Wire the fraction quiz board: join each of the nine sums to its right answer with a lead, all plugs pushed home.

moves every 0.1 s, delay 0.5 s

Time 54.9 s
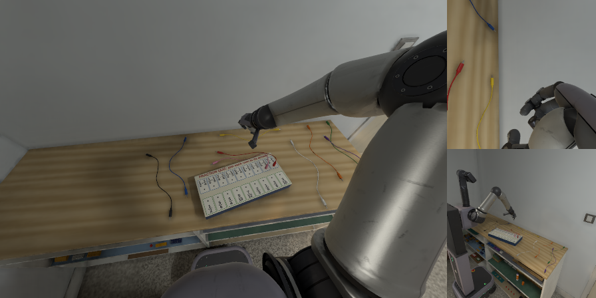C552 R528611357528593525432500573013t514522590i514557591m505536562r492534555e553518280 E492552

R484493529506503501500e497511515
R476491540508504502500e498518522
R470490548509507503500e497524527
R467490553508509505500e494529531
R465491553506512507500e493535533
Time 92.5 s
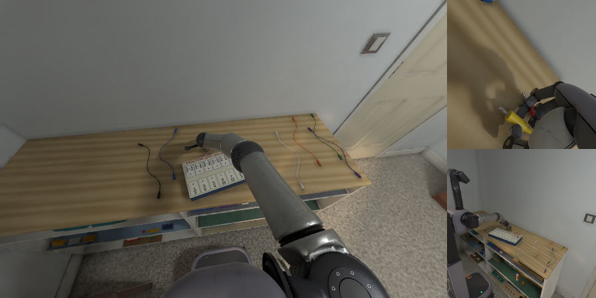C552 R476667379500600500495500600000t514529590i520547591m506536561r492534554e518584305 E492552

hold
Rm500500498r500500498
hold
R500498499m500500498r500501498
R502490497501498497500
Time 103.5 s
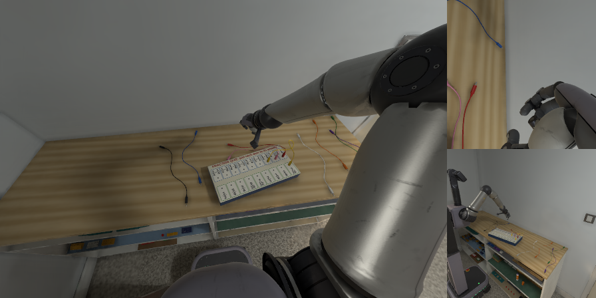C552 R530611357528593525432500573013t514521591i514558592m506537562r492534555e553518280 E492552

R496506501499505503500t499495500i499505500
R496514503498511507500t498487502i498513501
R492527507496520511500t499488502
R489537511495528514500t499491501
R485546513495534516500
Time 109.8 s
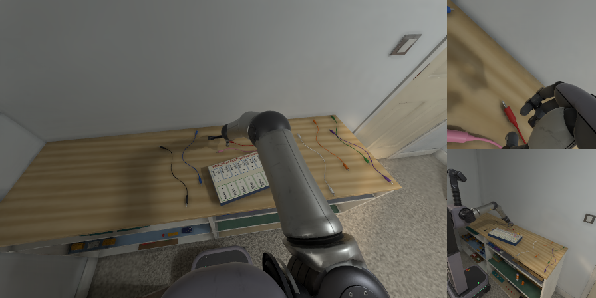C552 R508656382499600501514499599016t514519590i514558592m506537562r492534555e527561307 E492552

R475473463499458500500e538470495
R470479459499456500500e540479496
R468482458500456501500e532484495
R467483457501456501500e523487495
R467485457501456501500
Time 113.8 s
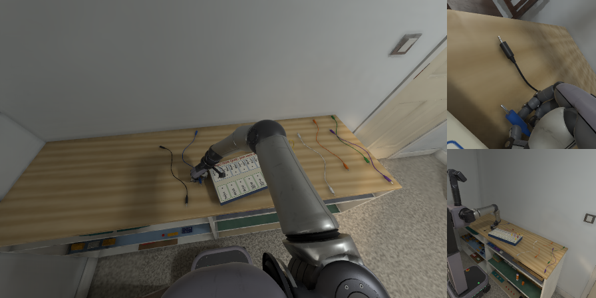C552 R472669330500600500405500468003t514527590i515548592m506537562r492534555e527568308 E492552

Rr500500498
Rm500500497r500500498
Ri504485490r500500498
R500495499500501499500
R500485500498504498500m500500498r500500498
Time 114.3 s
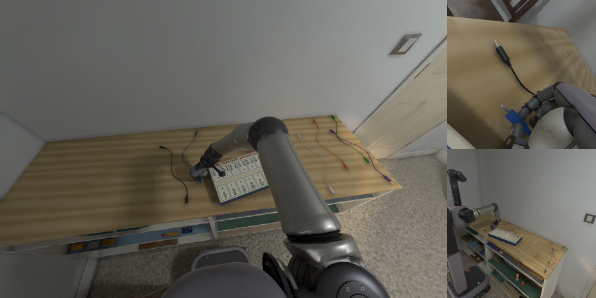C552 R472667330500600500405500468001t514529589i516547591m506537559r492534553e528566308 E492552

R498471502496509495500
R495454505493517491500
R491441510493525488500m500500498r500501498
R487431516494530487500
R483425521497532490500
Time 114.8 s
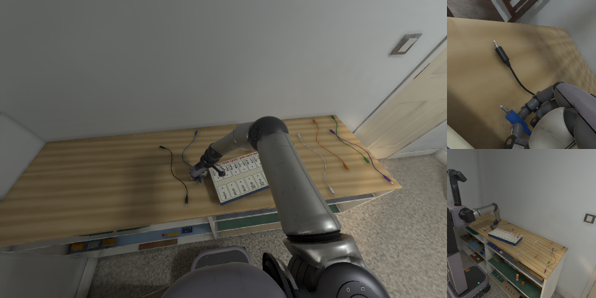C552 R472666330500600500405500469000t514529589i515547591m506537556r492534550e528565308 E492552

R481423524500532493500
R480423526503531497500t503515492i504485489m500501500r500501500e484459468
R480423527505528501500e492465472
R481423528507525504500e500470477
R483423528509520507500e502474478
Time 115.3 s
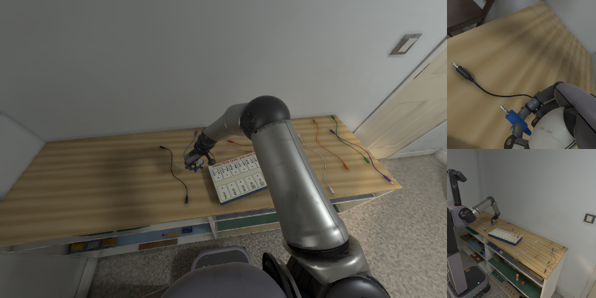C552 R470644334512599489401512498000t514529589i515547591m506537553r492535547e521549302 E492552

R493427527510517507500e505476479
R514435524510514506500e514476481
R537451519508513504500e523475483
R559477511504511500500
R572500502503508496500
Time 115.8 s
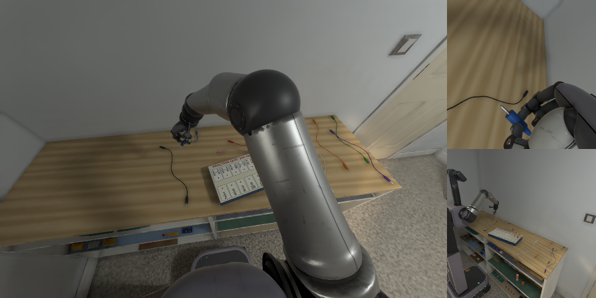C552 R461612346509599490409512539001t514529589i516547591m506538553r492536547e515532289 E492552

R577516496504505493500
R578523492506501491500
R577527490510497491500
R576530489513493492500
R575534487517490494500
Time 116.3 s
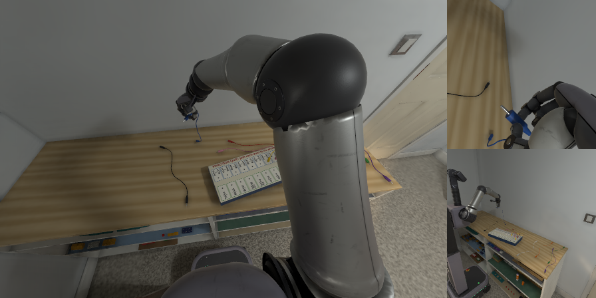C552 R473591355502600500418502558001t514529589i516547591m506538553r492536547e521521282 E492552

R572539486520488495500
R567545484524487498500
R562551484527488499500
R556557485532490500500e609587484
R549559488536493498500e592600477
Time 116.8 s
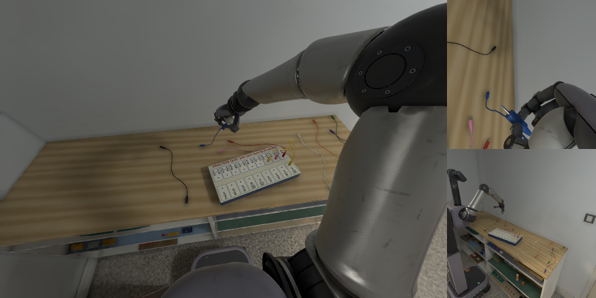C552 R506602352513598514417503556001t514529589i516547591m506538553r492536547e541516279 E492552

R537555493538494495500e565596478
R526546498536495490500e537579486
R517535502531494485500e515552498
R512527504524493482500e501528509
R508521505518492482500e494513515
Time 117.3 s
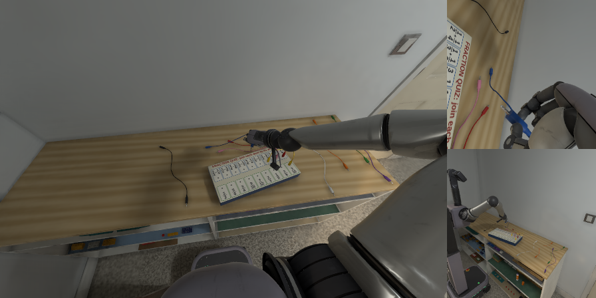C552 R534623348510585551409487539001t515529589i516547591m506538553r492536547e584534277 E492552

R506519506514493485500
R505519507511494488500
R504518507507496492500
R502511505504498495500
hold
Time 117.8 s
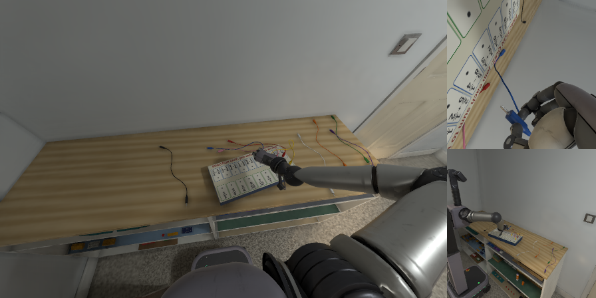C552 R544639349515551585404489524001t515529589i516547591m506538553r492536547e601564273 E492552

hold
R499500500
hold
hold
hold
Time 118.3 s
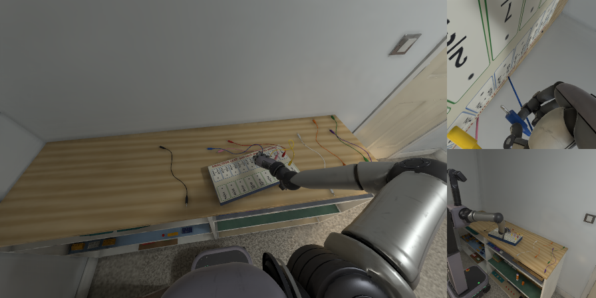C552 R546646352515538591401500517001t515529589i516547591m506538553r492536547e597567280 E492552

R499499499
hold
hold
hold
hold
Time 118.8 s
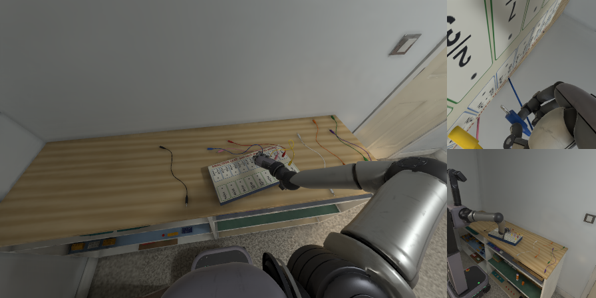C552 R546646352516537591401500517001t515529589i516547591m506538553r492536547e596567280 E492552

hold
R500504498504500499500
R500509496507500499500
R500512495508500499500
R499512496507500499500
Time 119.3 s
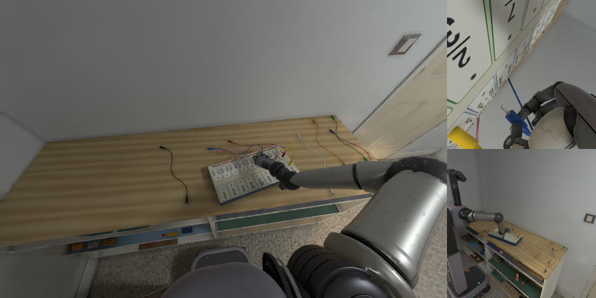C552 R546646352516538591401500517001t515529589i516547591m506538553r492536547e597567280 E492552

R499509498
R499507498
R499505499
R499504499
R499503498498500500500
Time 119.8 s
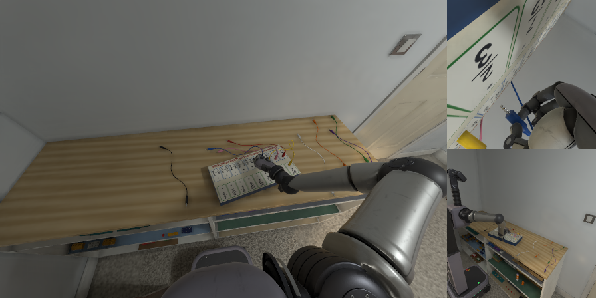C552 R547649351516531594401500517001t515529589i516547591m506538553r492536547e596570282 E492552

R499502496497500500500
R499501496497500500500
hold
hold
R499500499
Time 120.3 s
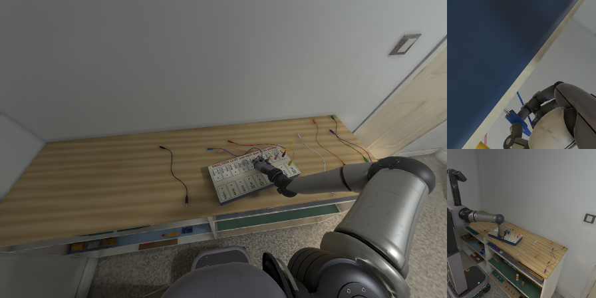C552 R547651351516529594401500517001t515529589i516547591m506538553r492536547e594572284 E492552

hold
hold
hold
R499500498499500500500
R499501497498500501500
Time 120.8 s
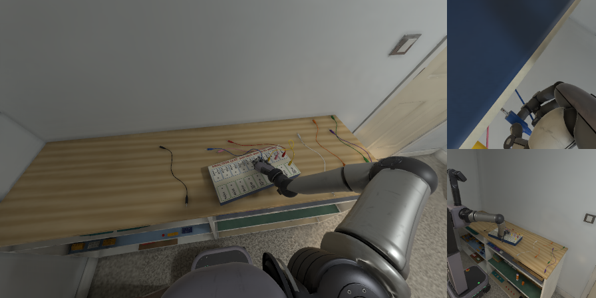C552 R547652350516531594401500517001t514529590i516547591m506538553r492536547e594572284 E492552

R500502496
R500503496498500501500
R500505497497500500500
R500507497497500500500
R500507498
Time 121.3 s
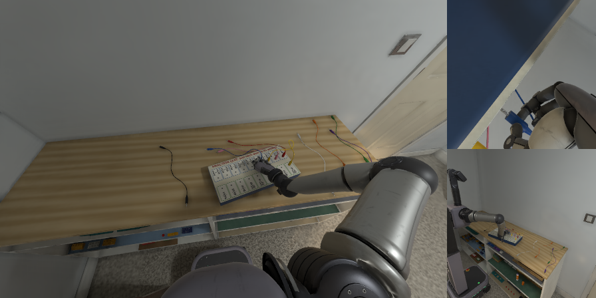C552 R546652350516532593401501517001t514529590i516547591m506538553r492536547e594572284 E492552

R501508499
R501508499
R501508499
hold
hold
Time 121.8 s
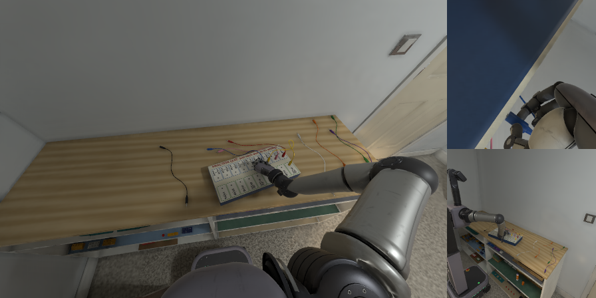C552 R547654349516535592401500517001t514529590i515547591m506538553r492536547e594572284 E492552

hold
R499501499t503511495i503487492
R498498498t501504499i501495498
R497496492t500499500i500501500
R496493484t500498500i500502500e510499487
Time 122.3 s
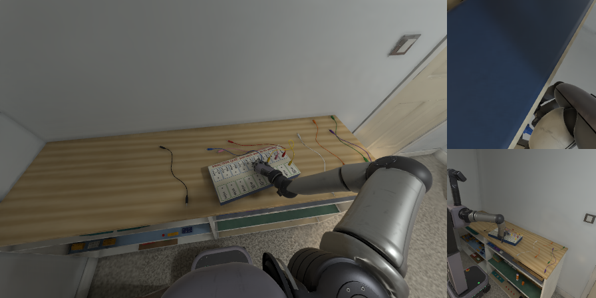C552 R547655349516535592401500517001t514529590i515547591m506538553r492536547e594573286 E492552

R495490478t500497499i500503499e513498483
R494486476500500501500t500494500i499507500m500500501r500499501
R495480482498502504500t500494501i499509500m500499504r500499504
R493472488496504509500t500496501m500498506r500498505
R484460489491505517500m499499506r500499505
R471452485486504523500m499500505r500499504
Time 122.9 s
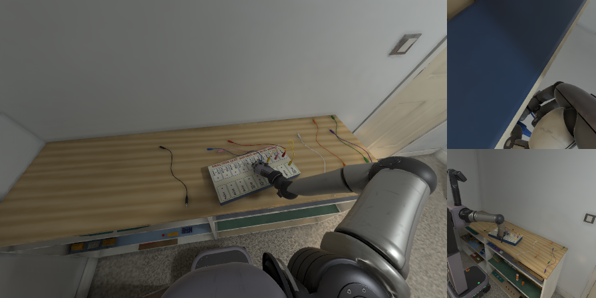C552 R546654347516536592401500517003t514528590i515548592m506538553r492536547e595572283 E492552

R451454479480496521500r500500503
R435464475477487515500m500500502r500500502e493474506
R425477474475480508500
R421487474474477502500
R419493473474476498500
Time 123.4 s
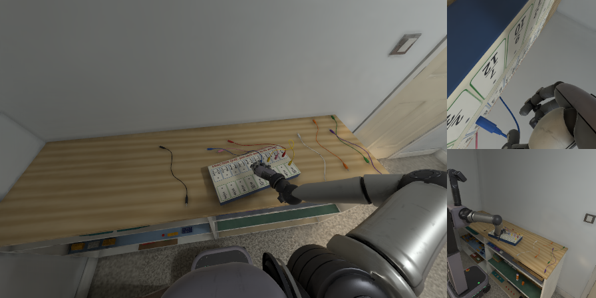C552 R544645339516542590402492521013t514521591i514557592m506536559r492534552e601569273 E492552

R417497473475476495500
R416500473476477494500
R416504473476480493500
R418514474475484491500
R421525475474489489500
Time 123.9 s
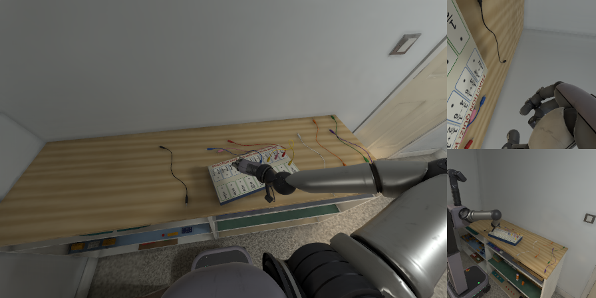C552 R517632330492570571403478510013t514521591i514558592m505537562r492534555e597557277 E492552

R430538479473495487500
R442546483473500486500
R458544488478503489500
R472536491485504493500
R485522494
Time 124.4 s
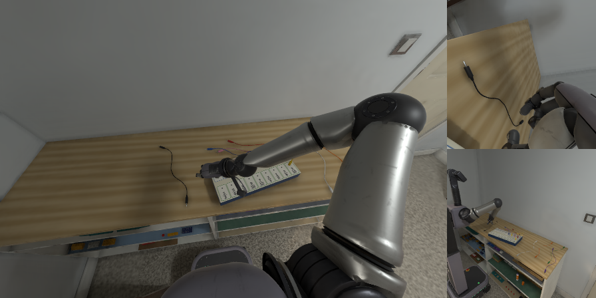C552 R483634318483591537402487486013t514521591i514558592m505537562r492534555e564543298 E492552

R493511497497501499500
R498503499
hold
hold
hold
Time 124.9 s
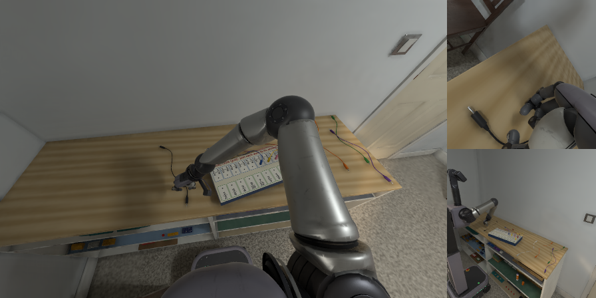C552 R461651310499600503401500487013t514521591i514558592m505537562r492534555e533552306 E492552

hold
R500500500
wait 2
R500509497500501500500
R501518495
R501530492
R501536492500501500500
R501534494
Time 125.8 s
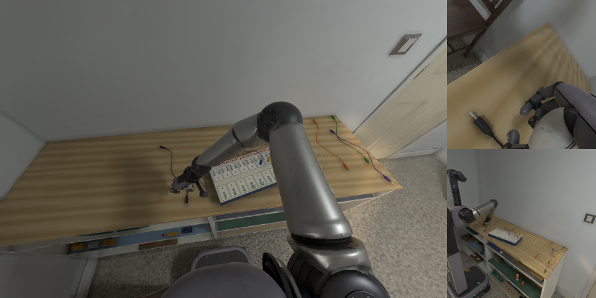C552 R459654309500600500401500488013t514521591i514558592m505537562r492534555e530555306 E492552

R500527496
R500517498
R500509499t501504500i500496500
Rt501505500i500495500
R500501499
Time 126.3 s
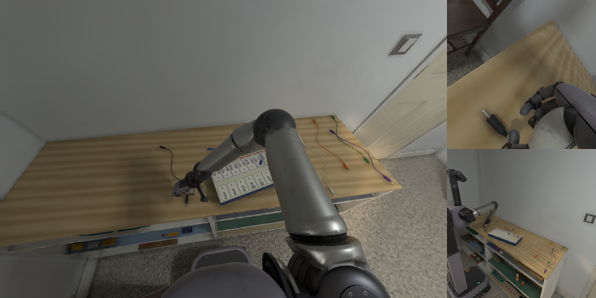C552 R460662307500600500401500489013t514521591i514558592m505537562r492534555e529561308 E492552

Ri500495500
Ri501495500
R500499500t500501500
R500497500t500502500i501495500
R500493500t500503500i500495500
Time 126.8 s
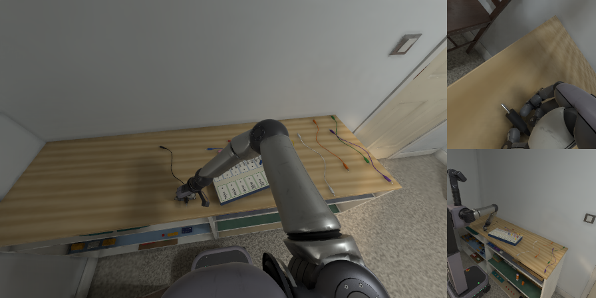C552 R460670307500600500401500489009t514524591i514555591m505537562r492534555e529568309 E492552

R499490499t500502498i500498498
R499491499t501508495i501492495m500500498r500500498
Rt502515491i503487490m500500497
Rt502515491i503486490r500500497
Rt502516492i503485491m500500497
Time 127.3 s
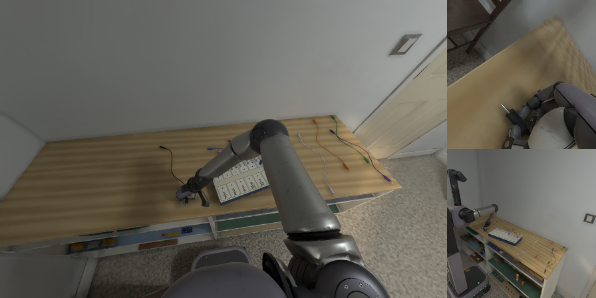C552 R460670307500600500401500489004t515527591i516549592m505536562r492534555e529568309 E492552

Rr500500498
Rm500500497r500500498
R500493500499501499500r500500498
R500481500496503499500
R498465505490508497500i503485490m500500498r500500498
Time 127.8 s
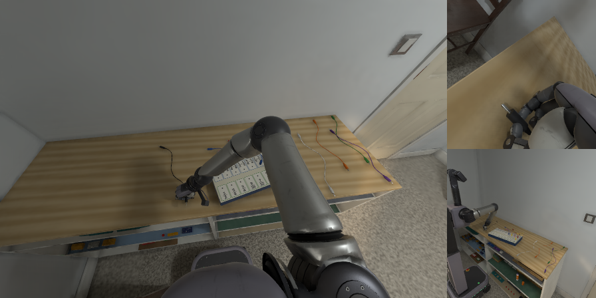C552 R460667307500600500401500489000t515529589i516547590m505537559r492534553e529566308 E492552

R496449512484513495500
R494436521483518493500e490448483
R492428529486520491500m500501498r500501499
R490425536493521491500
R489425540499521492500
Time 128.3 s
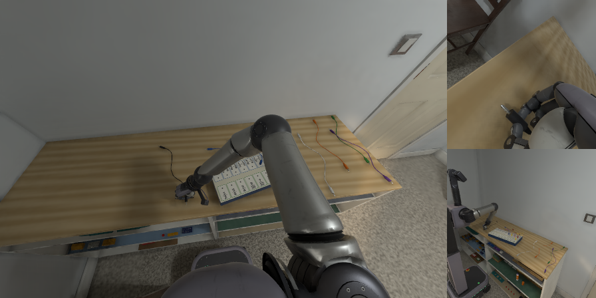C552 R460665307501600498400501491000t514529589i516547591m505537556r492534550e529563308 E492552

R489426542504521495500
R489426543508520497500r500501499
R490426543512518500500
R491426543514516503500
R501430542515514504500
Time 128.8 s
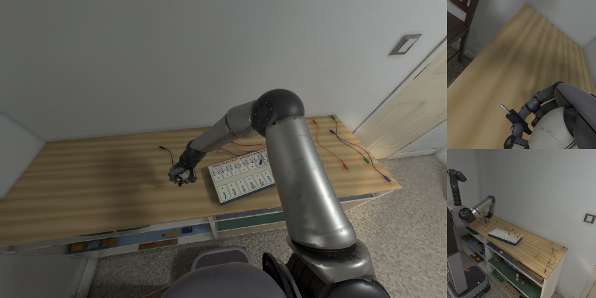C552 R458640316507597478402511514001t514529589i516547591m505537553r492535548e525543300 E492552

R518437541514512504500
R540455534512509502500
R561479523510505500500
R575503510508501498500
R580518501509496497500
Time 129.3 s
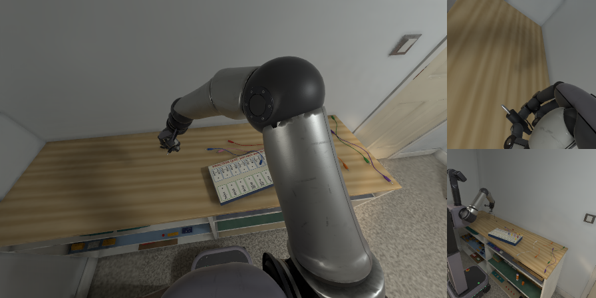C552 R454609334505599487410510542001t514529589i516547591m505538553r492536547e519526286 E492552

R581527495511492498500
R579532492514489499500
R578537489517488499500
R575542488521487500500
R570548486526487500500
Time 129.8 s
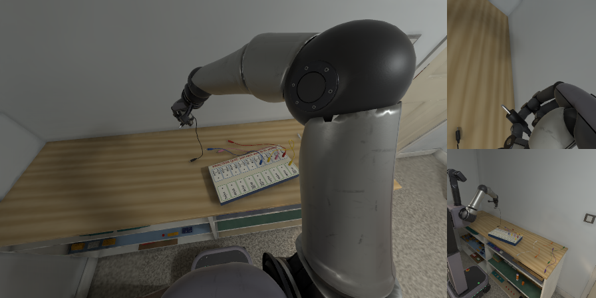C552 R471593348502600504415500553001t514529589i516547591m505538553r492536547e531518281 E492552

R565554485530488499500
R558559486534491496500e580574484
R549561490538494492500e563579485
R539557495538497487500e541571492
R528548500536499484500e518553504
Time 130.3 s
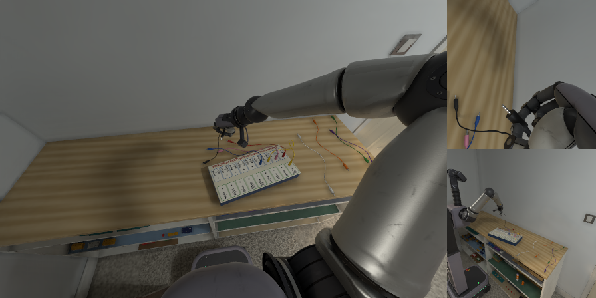C552 R505606346501597526409491540001t514529589i516547591m505538553r492536547e564523281 E492552

R519538504531500482500e500535516
R512531506526500483500
R507526508520500486500
R506524509514500490500
R504518507509500494500
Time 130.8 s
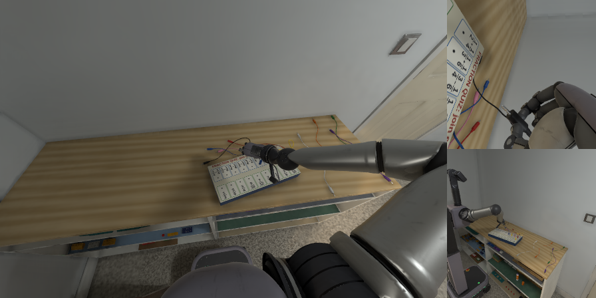C552 R528630344501573569404483520001t514529589i516547591m505538553r492536547e595552276 E492552

R502511504
hold
hold
Rt503515493i503485489r500501500
hold
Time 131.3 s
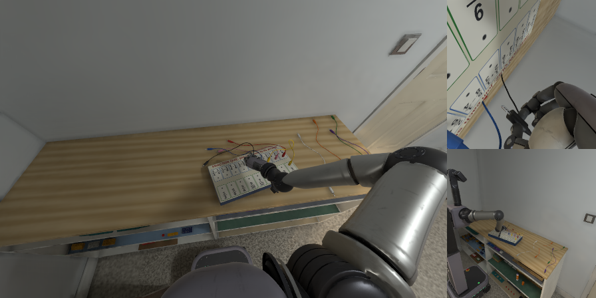C552 R535643347514541590401498516001t514529589i516547591m505538553r492536547e593564284 E492552

hold
hold
hold
hold
hold
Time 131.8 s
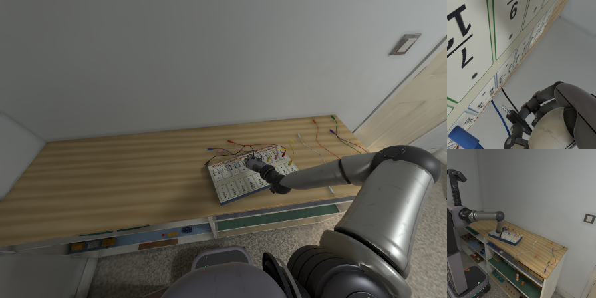C552 R536646348515537592401500516001t514529589i516547591m505538553r492536547e591566287 E492552

R500504498505501499500
R500509497510501498500
R500512497511500498500
R499512497509500498500
R499509498
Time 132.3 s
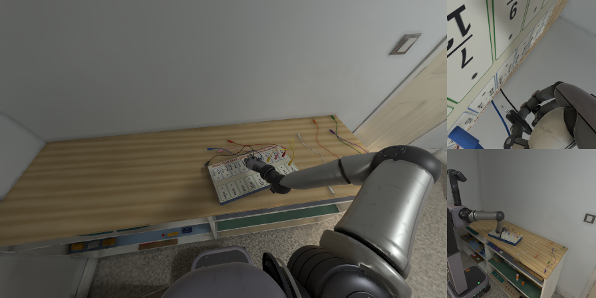C552 R536646348515538592401500516001t514529590i516547591m505538553r492537547e591566287 E492552

R499507498503500499500
R499505499
R499504499500500500500
R499503498496500501500
R499502497493500501500
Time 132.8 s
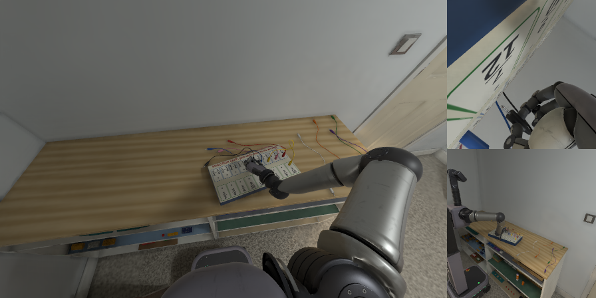C552 R536649348516527595401500516001t514529590i516547591m505538553r492537547e589571289 E492552

R499501497494500501500
hold
R500500498498500500500
hold
hold
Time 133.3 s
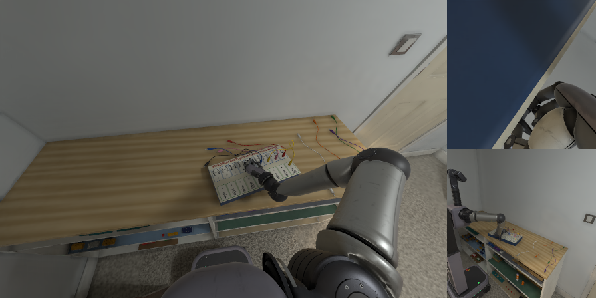C552 R536651347516526595401500516001t514529590i516547591m505538553r492537547e588573291 E492552

hold
R500501497499500500500
R500502495498500500500
R500503495
R500504495498500500500t504515493i503484488
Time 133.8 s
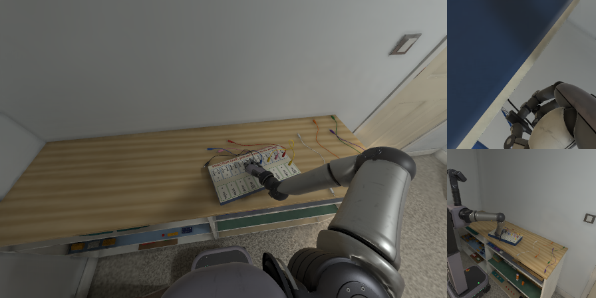C552 R536652347516532594401500517001t514529590i516547591m505538553r492537547e589571290 E492552

R501505496498500500500
R501507497497500500500
R501507498
R501509499
R501509499
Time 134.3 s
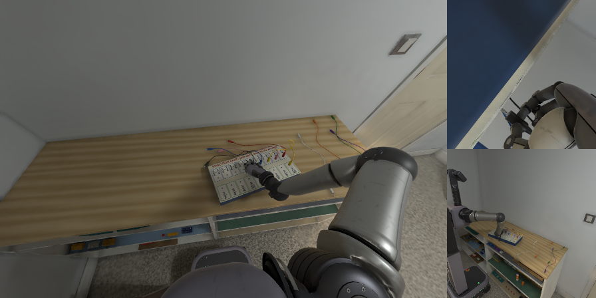C552 R536652346516533593401500517001t514529590i516547591m505538553r492537547e589571290 E492552

R501509499
hold
R501505499499500500500
hold
hold
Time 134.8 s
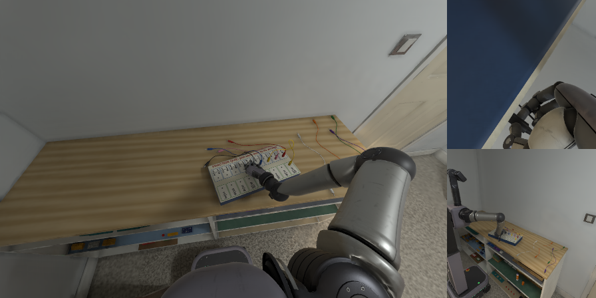C552 R537654346516535592401500517001t515529590i516547591m505538553r492537547e589572291 E492552

hold
R500502500t502508497i502491495
R499499499t501500500i500499500e503500497
R497497492t500498500i499501500
R496494485t500497500i499502500
R495490478t500497499i499503499
R495486477t500493501i499509500m500499502r500499502
